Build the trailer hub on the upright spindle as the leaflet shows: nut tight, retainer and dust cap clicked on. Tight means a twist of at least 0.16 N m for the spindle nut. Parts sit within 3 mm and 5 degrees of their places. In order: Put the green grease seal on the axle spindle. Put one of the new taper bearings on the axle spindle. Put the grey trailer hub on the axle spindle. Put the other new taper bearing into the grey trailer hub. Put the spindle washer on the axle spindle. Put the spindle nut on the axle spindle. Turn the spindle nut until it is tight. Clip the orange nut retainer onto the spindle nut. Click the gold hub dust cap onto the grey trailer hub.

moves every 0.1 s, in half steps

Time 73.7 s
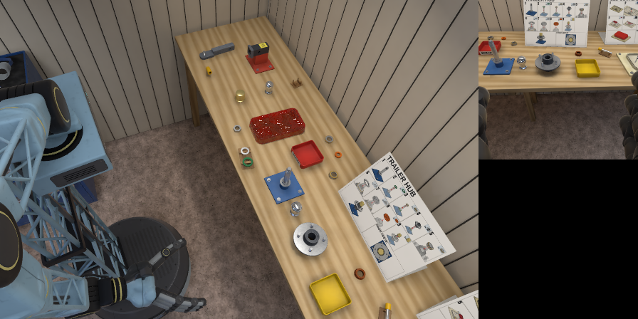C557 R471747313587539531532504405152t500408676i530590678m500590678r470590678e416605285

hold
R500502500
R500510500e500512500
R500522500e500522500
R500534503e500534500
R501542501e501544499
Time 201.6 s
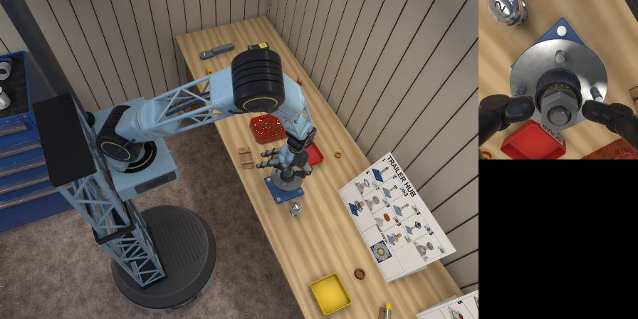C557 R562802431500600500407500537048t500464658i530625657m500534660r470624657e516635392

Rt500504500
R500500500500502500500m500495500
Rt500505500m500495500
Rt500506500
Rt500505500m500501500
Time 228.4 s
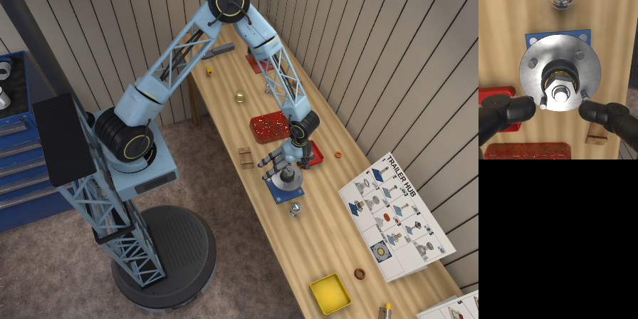C557 R564791432500600500403500474044t500464658i530624657m500532660r470623658e496639475

R571456547499474501500t500499500i500501499m500499501r500502499
R588480560499468501500t500499500e515532519
R593496561500468500500t500501500m500502501e528544514
R590510559500468500500t500502500
R591520557501468499500
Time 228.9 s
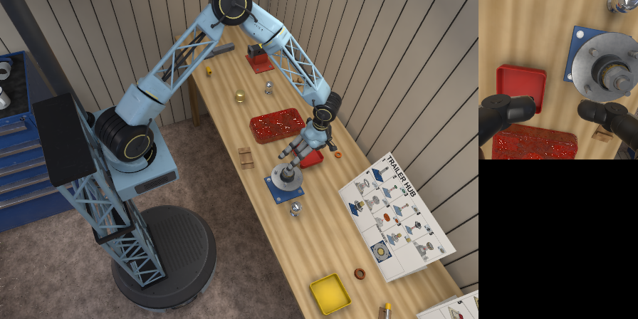C557 R585785446499600499414499450042t500465658i530624657m500531660r470624658e500647479

R590534559503468500500
R587542556503468500500
R582550555501468499500
R581554551503468497500
R578560551503468497500
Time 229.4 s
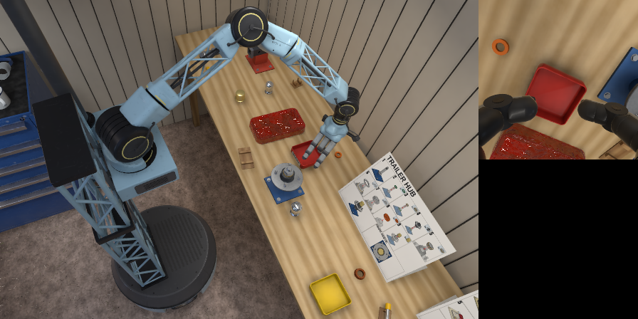C557 R608796460499600499432498427041t500466658i530625656m500531660r470624658e513666477

R576566547503468497500
R572572545503468497500e547600486
R569574546503468497500
R562578542503470497500
R553580534504472498500
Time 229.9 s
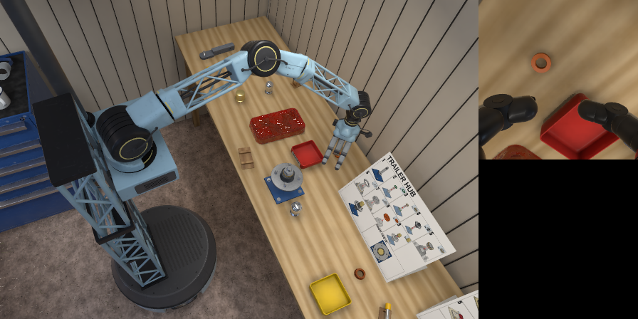C557 R627814472499600499456499410041t500466658i530625656m500531660r470624658e525692473

R535572521504476498500
R519556512503482497500
R507530507503490497500
R501512501
R501502499
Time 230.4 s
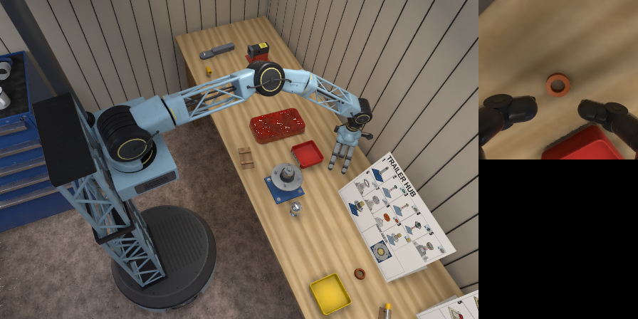C557 R632825475499600500469500405041t500466658i530625656m500531660r470624658e529706468

hold
R500502500
R501514499
R504530498
R504542498
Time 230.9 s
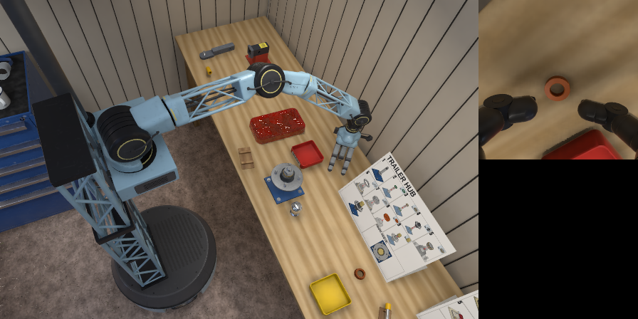C557 R633828475500600500469500405041t500466658i530625656m500531660r470624658e530709467

R503544500
R501538499
R499528499
R500516500
hold
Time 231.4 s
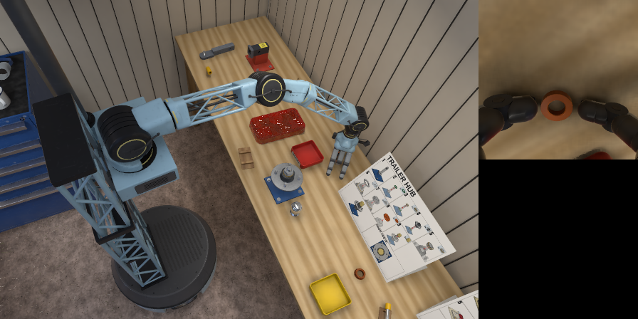C557 R633837475500600500469500405041t500466658i530625656m500531660r470624658e531716465

hold
R500496500t500502500m500499500
R500490500t500506500m500496500
R500490500m500495500
hold
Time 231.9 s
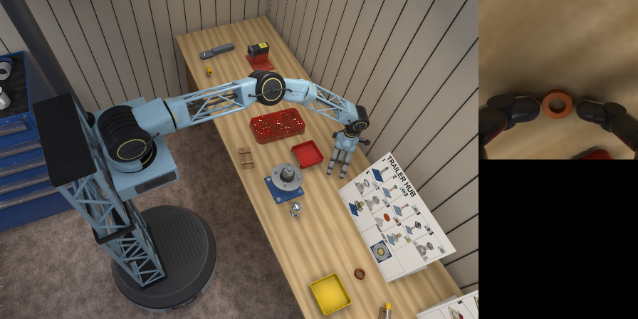C557 R633835475500600500469500405034t500470658i530625656m500528660r470624658e531715465

Rt500503500m500496500
Rt500502500m500496500
Rt500503500m500496500
Rt500503500m500496501
Rt500504500m500496501
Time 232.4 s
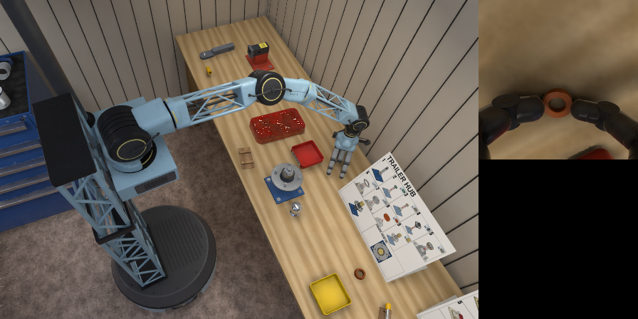C557 R633835475500600500469500405026t500474658i530625656m500523660r470624658e531714465

R499492499t500501499i500500501m500497499
R499478499t500502498i500498502m500495497r500499501
R496458496500498497500t500504498i500496504m500493497r500497502
R484438491500494492500t500505498i500493506m500493497r500496503e477418541
R474426487498490487500i500493506m500492497r500497503e463396553
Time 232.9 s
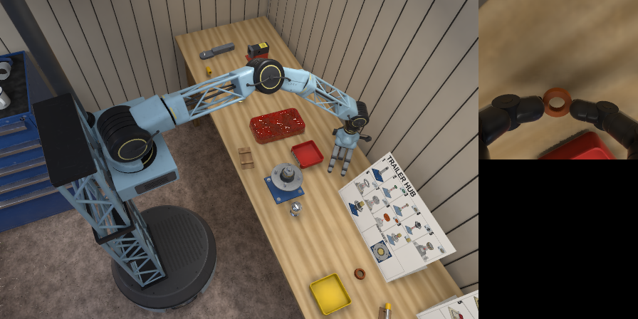C557 R631826474504600501472502404025t500474658i530620661m500522660r470620661e528704469

R466428484496486483500t500506497i500494505r500494505e453388552
R462436477496484480500i500495504m500491496r500493505
R455440473495484479500t500507497m500490496r500496503
R447438469492482476500m500489495r500497502
R440440465490482475500t500508496i500498501m500488494r500496502
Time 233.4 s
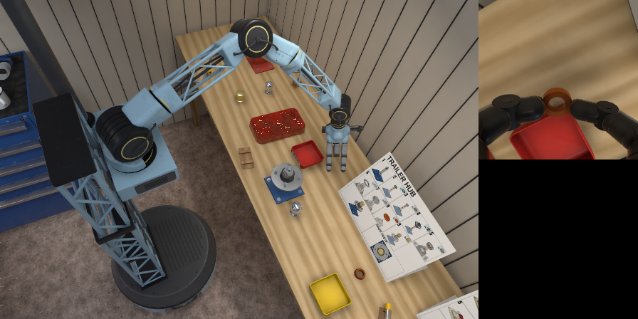C557 R619809467523597498487501401025t500474659i530615665m500522660r470614665e516673478

R434444463489480477500
R431446460489480477500t500509496i500497502m500487494r500496503
R425448458488480481500i500495503m500486493r500497502e453394469
R418448451486480485500
R413450447486478495500t500510495i500496503m500484492r500497502
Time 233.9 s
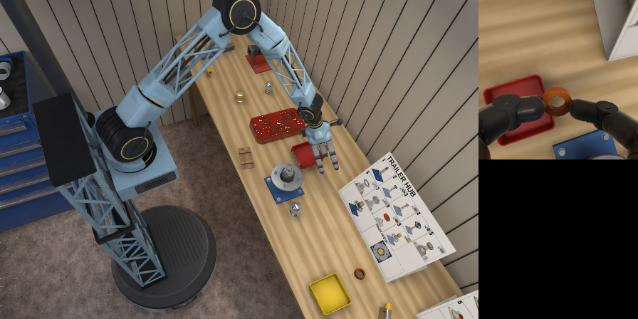C557 R600795456541591495506492401024t500474659i530609669m500522660r470608669e504643470

R415452443488478508500t500511495i500497502r500498502
R413458444491478519500
R416462444493478529500t500512494i500497501m500482491r500497502
R417468442495478533500i500497501r500498501
R417474442498478536500t500513493i500497502m500481490
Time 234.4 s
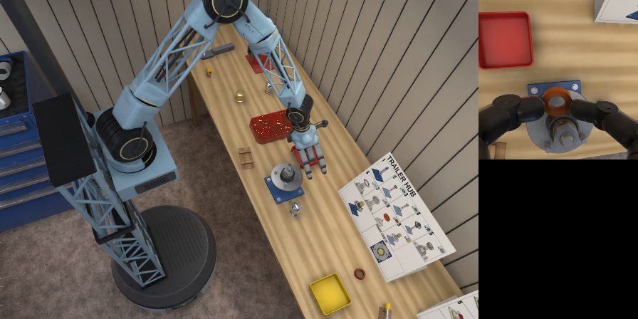C557 R577785441525597496529488405024t500474659i530604671m500522660r470605671e494626459

R417482442499478534500i500497502m500480489r500498501
R420488442502478534500
R430498449503480530500t500514492i500497501m500479488r500497502
R448508459503484524500
R467512476501490517500t500515492i500497501m500477488r500497501
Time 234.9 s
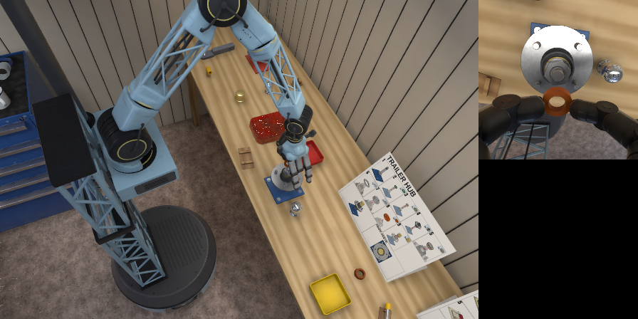C557 R558784429503600500547499412024t500474659i530600673m500522660r470603673e494620448

R487508491
Rt500516491i500497502m500476486r500498501
Ri500497502r500496502
Rt500517490i500497502m500475485r500495502
hold
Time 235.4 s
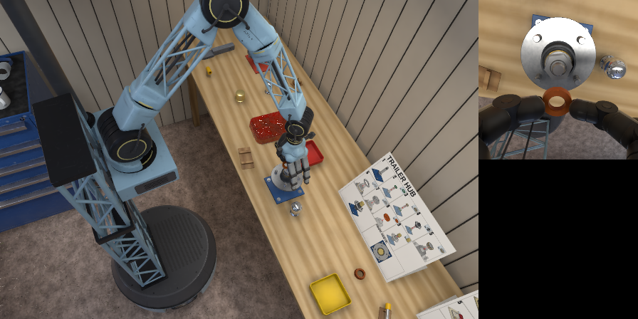C557 R557785429500600500547500412024t500474659i530597675m500522660r470596675e495621448

R501502501
R512516505i500498501r500499501
R523532513
R528542514
R520544510
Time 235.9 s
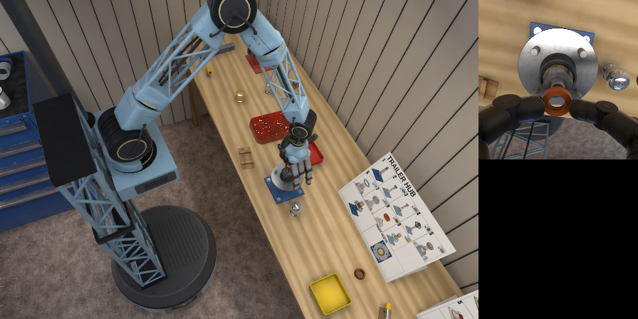C557 R562791431500600500547500412024t500474659i530595676m500522660r470595676e500626449

R510536504
R501526501
R500512500
R500504500
R500500500
hold
R500500500
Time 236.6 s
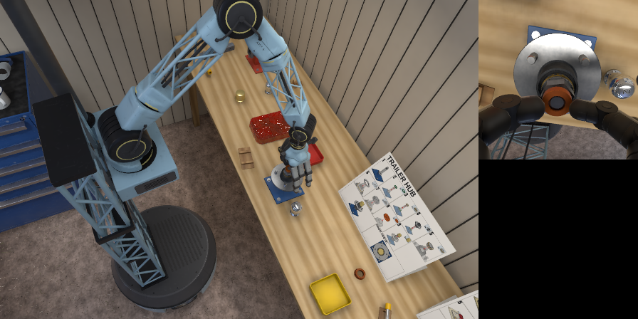C557 R563796431500600500547500412024t500474659i530595676m500522660r470595676e504630449

R500504500
R500510500
R500512500
R500514500
R500518500
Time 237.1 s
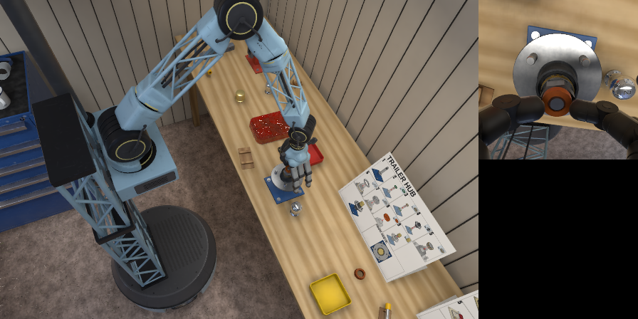C557 R562797431500600500547500412025t500474658i530595676m500522660r470595676e505630449

R500522500
hold
hold
hold
R500512500
R500506500
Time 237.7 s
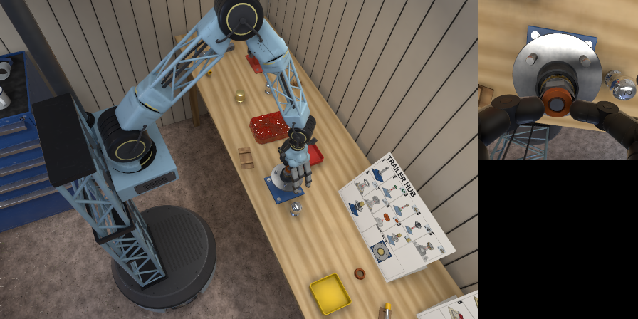C557 R562797431500600500547500412025t500473658i530595676m500522659r470595676e505631449

R500498500
R500494500
R500492500
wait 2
Rt500513493m500480489
Rt500509501i500499500m500485497r500499500
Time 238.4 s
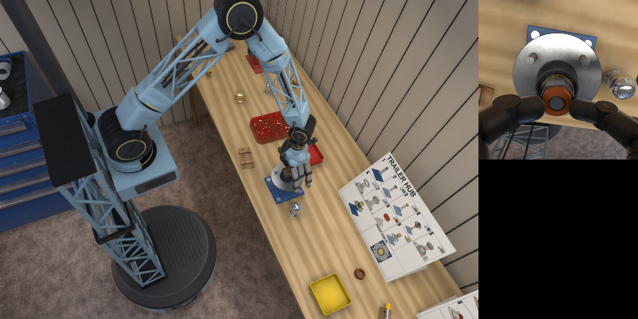C557 R563797431500600500547500412024t500474659i530595676m500521661r470595676e504630449

Rt500487516i500498501m500512516r500498501
Rt500453521i500497501m500548521r500497501
Rt500436514i500497501m500566515r500497501
Rt500449504i500497501m500551504
Rt500469496m500526497
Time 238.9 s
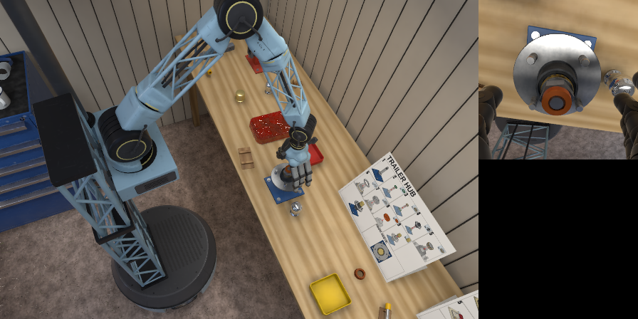C557 R563796431500600500547500412140t500417679i530591678m500581681r470591678e504630449

Rt500486496m500513497
Rm500508498
R500498500t500499498i500498500m500501498r500498500
R499476499t500504499i500494500m500494499r500494500
R497454503501500499500t500507499i500491500m500491499r500491500
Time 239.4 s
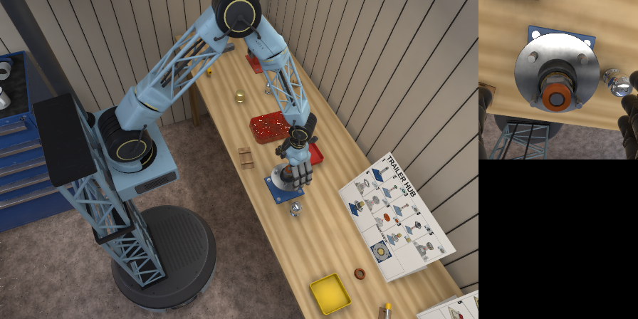C557 R563793431500600500547500412149t500412676i530586678m500584678r470586678e503629449

R487446526499496489500t500509500i500490500m500490500r500490500
R476452554499492477500t500510500i500490500m500490500r500490500
R467464576501488469500t500509500i500490500m500489500r500489500
R465476581501488466500t500507500i500489500m500489500r500489500
R467486576501488466500t500506500i500489500m500489500r500489500
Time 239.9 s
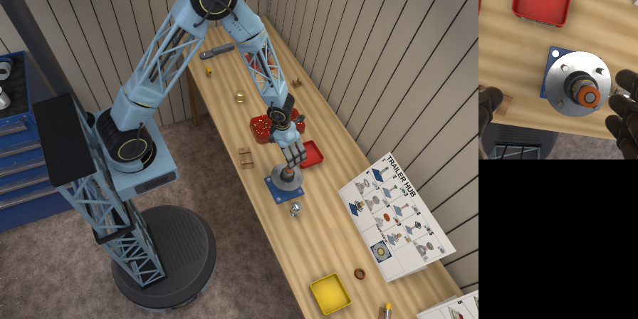C557 R556783447523597501553488416121t500424676i530570678m500568678r470570678e488616449

R469492574502488467500t500506500i500488500m500489500r500489500
R466496574505488467500t500507500i500488500m500488500r500489500e506482439
R466498577509488465500t500508499i500488500m500488500r500488500e521496446
R467500585511486464500t500509499i500489500m500488500r500488500e531510468
R464504591512486465500t500509499i500489500m500488500r500488500e537524495
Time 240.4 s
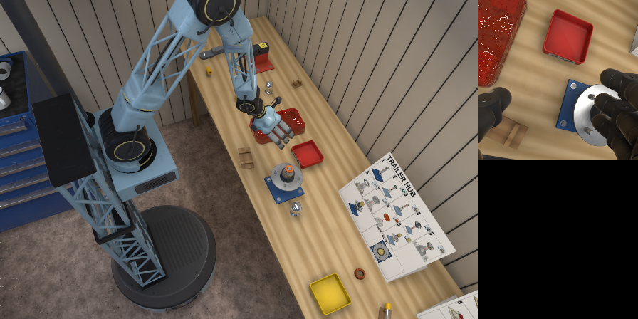C557 R548782468551585509557474422093t500435676i530553678m500551678r470553678e488612440

R461510594515484465500t500510500i500488500m500490500r500488500e542536519
R459514597518482468500t500511500i500495500m500495500r500495500e547550537
R459518603518480473500t500511500i500495500m500496500r500495500e547556547
R459520606517480478500t500511500i500497500r500497500e543558554
R458522604516480485500t500510500
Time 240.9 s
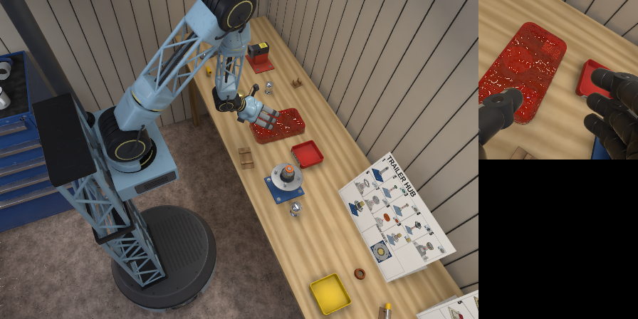C557 R538785494567568530562470428071t500449676i530544678m500543678r470544678e497624450

R458524604515480492500t500504500i500497500m500497500r500497500
R459524603514478496500t500501500i500499500m500499500r500499500
R459526603511478499500t500502500
R459528603510478501500t500504500i500498500m500499500r500498500
R458530602509478502500t500510499i500495499m500496499r500495499
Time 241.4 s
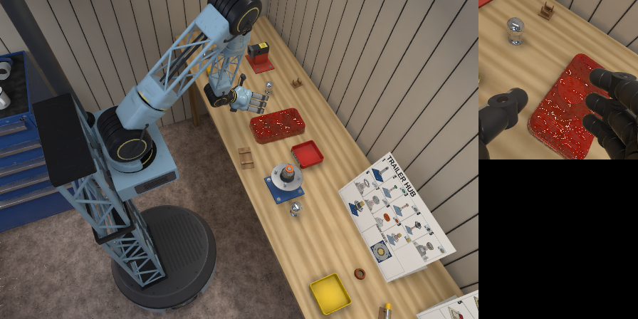C557 R528791522561563548574475438065t500454676i530542678m500542678r470542678e502636463

R457530599510478504500t500501500i500501500m500501500r500501500
R456530600510478504500t500501500i500502500r500502500
R456534597507478504500t500498500
R453538598507478504500t500499500i500501500
R454544590507480504500
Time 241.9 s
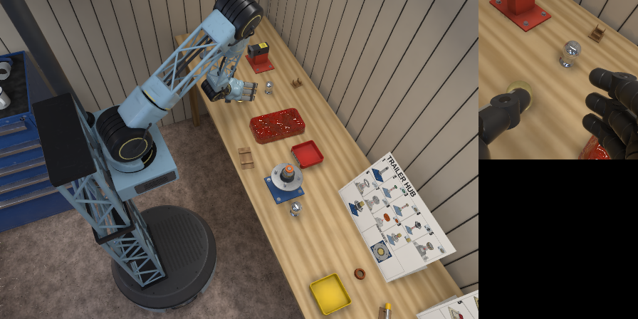C557 R516800548549560563585481451063t500456676i530542678m500542678r470542678e505648473

R457548585507482501500
R465552563506484500500
R475552540503488500500
R490538515503492500500
hold
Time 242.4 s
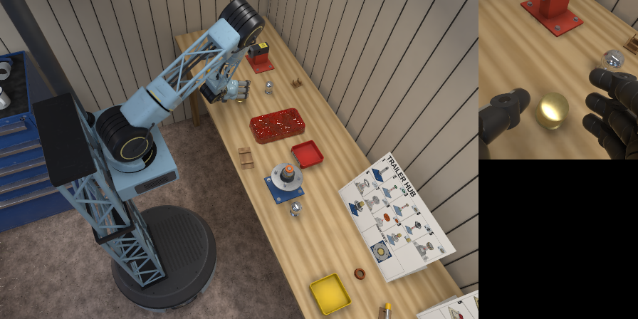C557 R509811560543558570590483460063t500456676i530542678m500542678r470542678e508663482

R501504499
hold
hold
R500500500
R501504501
R505518507
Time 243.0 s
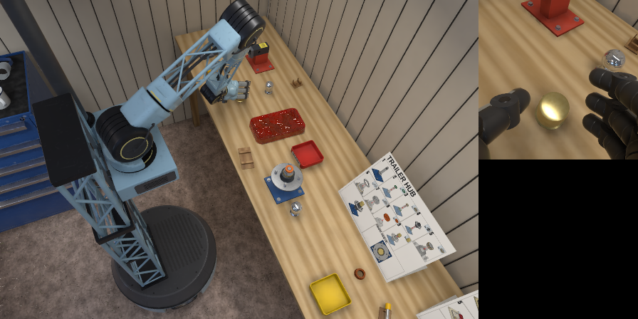C557 R509811561542558570590483460063t500456676i530542678m500542678r470542678e509664482

R509536514
R514548518e501542523
R514552518e503548524
R508546512499500499500e507544517
R503536505e508536509
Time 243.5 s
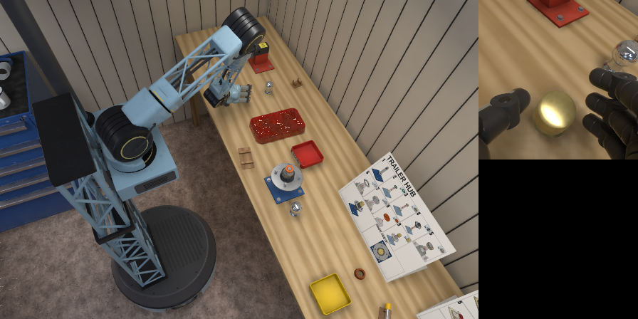C557 R512822565542558570590482460063t500456676i530542678m500542678r470542678e510675487

R500530500e505528507
R499524499e503522505
R499514499
R501504499
hold
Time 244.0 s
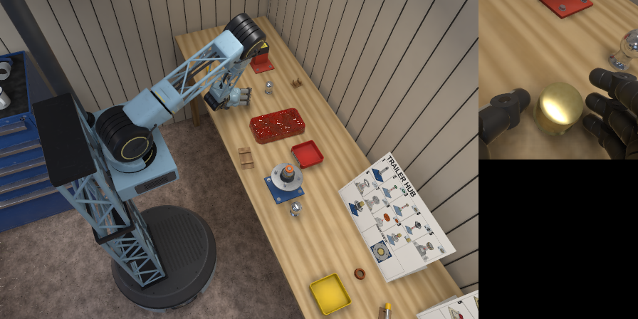C557 R512828565543558570590482460063t500456676i530542678m500542678r470542678e511680488

hold
Rt500516500m500490500r500490500
Rm500489499r500489499
Rt500522496m500486497r500486497
Rt500522495m500486497r500486497
Rt500524492r500486496
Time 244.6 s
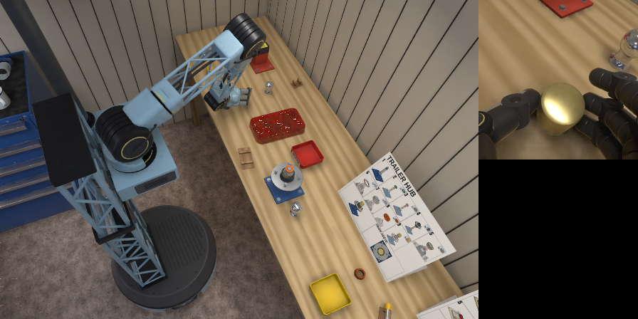C557 R512828565543558570590482460045t500469675i530542678m500537678r470532677e511680488

Rt500524491r500486496
Rt500524490
Rm500484496
Rm500483496r500485496
Rt500522492m500482496r500484496
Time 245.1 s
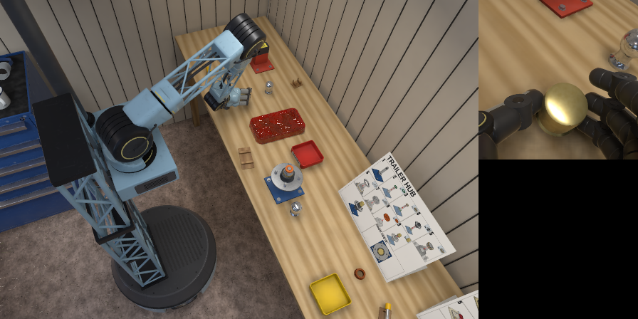C557 R512828565543558570590482460044t500472674i530542678m500539678r470533677e511680488

hold
hold
R500478500
R501452496
R508426485500502500500
